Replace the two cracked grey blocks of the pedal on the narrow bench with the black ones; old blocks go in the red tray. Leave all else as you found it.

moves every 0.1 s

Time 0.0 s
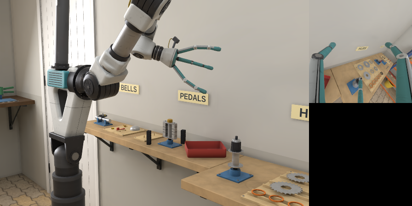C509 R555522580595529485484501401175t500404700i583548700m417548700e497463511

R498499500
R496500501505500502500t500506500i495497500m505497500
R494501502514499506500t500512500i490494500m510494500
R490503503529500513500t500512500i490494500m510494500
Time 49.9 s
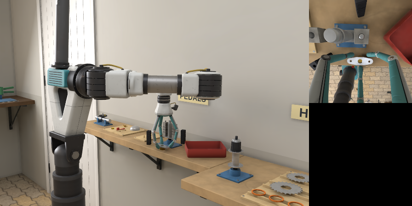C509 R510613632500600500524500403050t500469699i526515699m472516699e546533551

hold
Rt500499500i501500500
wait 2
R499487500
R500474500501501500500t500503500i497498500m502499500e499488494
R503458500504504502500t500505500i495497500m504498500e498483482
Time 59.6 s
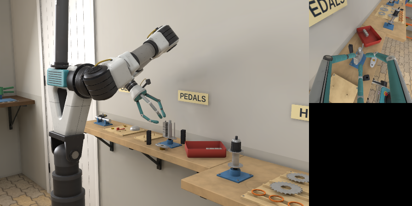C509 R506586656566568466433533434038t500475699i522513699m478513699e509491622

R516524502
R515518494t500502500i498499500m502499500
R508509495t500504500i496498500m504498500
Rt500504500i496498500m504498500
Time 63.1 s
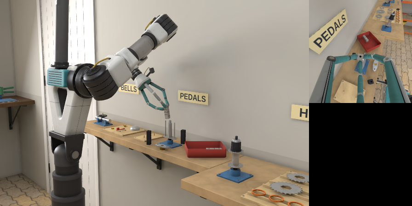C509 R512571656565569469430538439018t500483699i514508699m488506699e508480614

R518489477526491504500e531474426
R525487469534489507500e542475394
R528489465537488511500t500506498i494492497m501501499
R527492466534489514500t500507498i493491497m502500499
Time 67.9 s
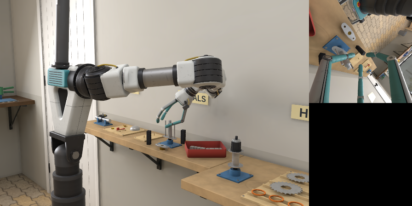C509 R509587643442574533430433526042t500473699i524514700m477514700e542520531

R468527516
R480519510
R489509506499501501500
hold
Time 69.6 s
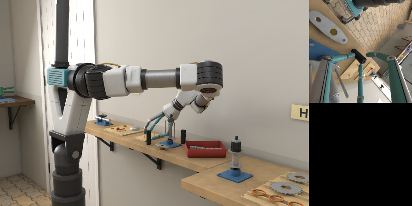C509 R494604651439572534438430536042t500473699i524514700m477514700e545525541

Rt500503500i497498500m502498500
Rt500505500i495497500m504497500
Rt500505500m504497500
Rt500505500i495497500m504498500
Rt500505500i495497500m505498500
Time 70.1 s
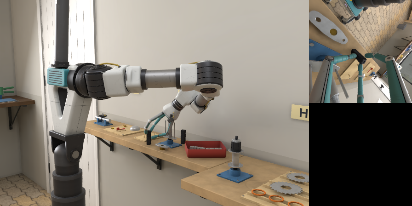C509 R494604651439572534438430536030t500479699i519511700m481511700e545525541

Rt500505500i495497500m504498500
Rt500505500i495497500m504497500
Rt500505500i499500500m500499500
Rt500505500
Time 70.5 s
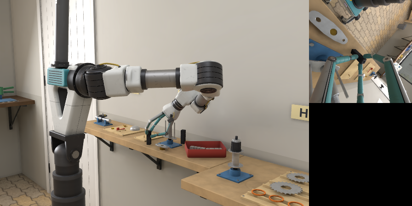C509 R494604651439572534438430536021t500485700i515508700m484509700e545525541

Rt500501500i497498499m503499499
Rt500503498i491495497m510495497
Rt500504498i490494497
R498498500t500506498i490495497m510495497
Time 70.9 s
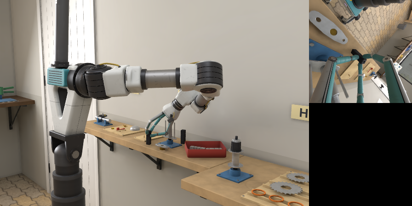C509 R494604651439572534438430536017t500488698i514507700m485508700e545525541

R498492500i489495496m511495496
R498485500m512495496
R499479501i488495496
R499478501
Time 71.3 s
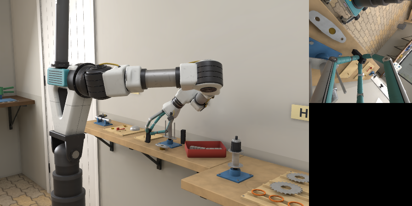C509 R494600651439572534438430536015t500489698i513506699m485507699e544523540

R499483501t500505498m512496496
R499489500500501500500i487496496m513496496
hold
Ri486495495
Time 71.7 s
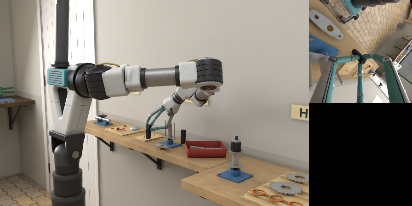C509 R494596651440572535438430536015t500490698i513506699m485507699e544522540

R498499500m514495496
hold
Rm515495495
Ri485495495
R501494499500501499500i486496495m514496495
R507484497500503499500t500504499
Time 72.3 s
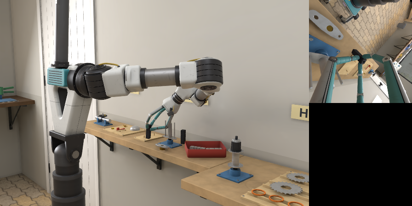C509 R494596651440572535438430537015t500490698i513506699m485507699e544522539

R517468493499507498500
R528452489498511498500m513497496e490483469
R539441485497515497500t500503499i487496496e487481463
R547438482497518497500i487497496e485488459
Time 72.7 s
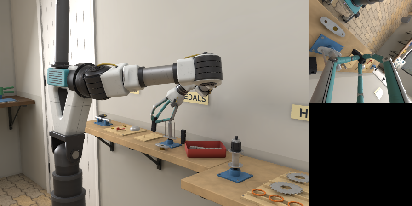C509 R503584649445574540441432544015t500489698i513506699m485507699e542517531

R551445481497520497500e486498462
R552459480498521498500e486504463
R544477483499518498500e489508472
R529494489t500502500e493507481
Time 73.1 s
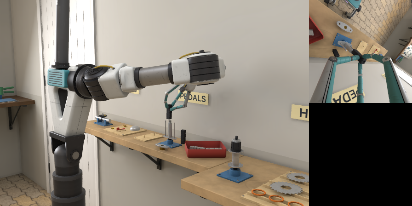C509 R521569643457576549450435558015t500489698i513506699m485507699e537517520

R514505494499506499500
R504507499
R500505500
hold
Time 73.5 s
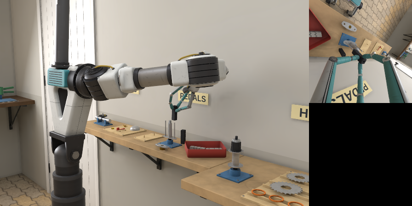C509 R525571642461577551453436561015t500489699i513506699m485507699e537518518

R498500500m513498496
hold
hold
R498501501498500499500
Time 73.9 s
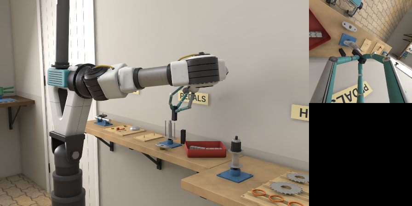C509 R525571642461577551453436561015t500489699i513506699m485508699e537518518

R498503501497500498500
R498506501497500498500
R498508500t500502499
R498508500
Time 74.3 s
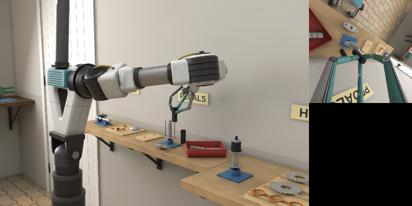C509 R525573642462579548452438563015t500489699i513506699m485508699e537517519

R499507499
R499505500i486498495
hold
hold
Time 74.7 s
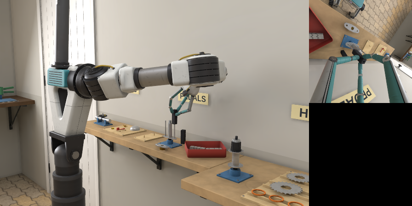C509 R525576642462579548452439563015t500489698i513507699m485508699e537518519

Rt500501500
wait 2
R498510500
R498522500
R498536500
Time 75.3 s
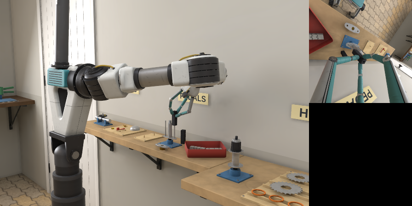C509 R525578642462579548452439563016t500489699i513507699m485508699e537519519

R499542500
R499538500
R498529500i490498497m510498497
R498516499t500501500i497499499m503499499
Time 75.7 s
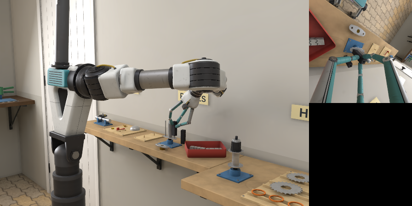C509 R525591642462579548452438563016t500489699i513507699m485508699e538522520

Rt500499500i501500500m499500500
Rt500498500i501501500m499501500
Rt500497500i501501500m499501500
Rt500497500i502501500m499501500
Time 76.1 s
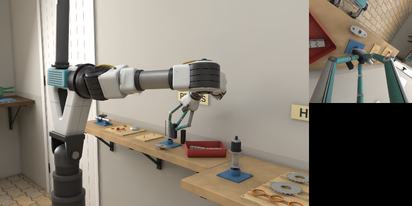C509 R525593642462579548452439563020t500487699i515508699m483509700e538523520

Rt500493500i504503500m496503500
Rt500492500i505503500m495504500
Ri504503500m497503500
Rt500497501m500501500
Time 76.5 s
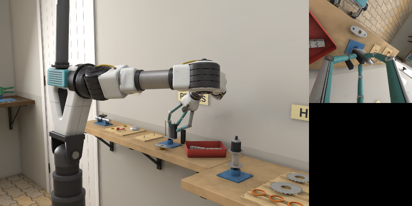C509 R525593642462579548452439563034t500478699i520511699m478512700e538523520

hold
Rm501499500
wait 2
R502491497
R505482493500499498500t500498500i501501500m499501500
R508471490503495492500
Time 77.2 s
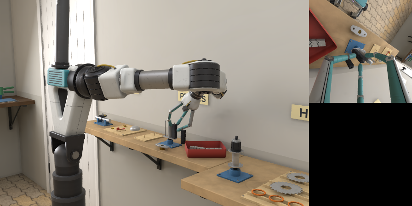C509 R526591641462579548452439563035t500477700i521512699m479512700e538523519

R507466490506489484500
R505469496509481472500
R501476502511474461500
R499487508511468454500
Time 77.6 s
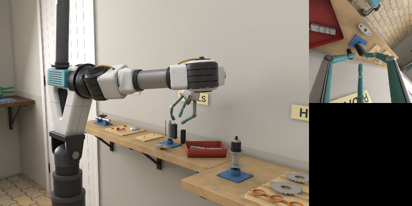C509 R529582639474583550428449547037t500475700i521512700m478512700e536521515

R498497510510466451500
R498508510507465450500e499493501
R498516510504466450500e501493504
R499525512501470455500e504491511
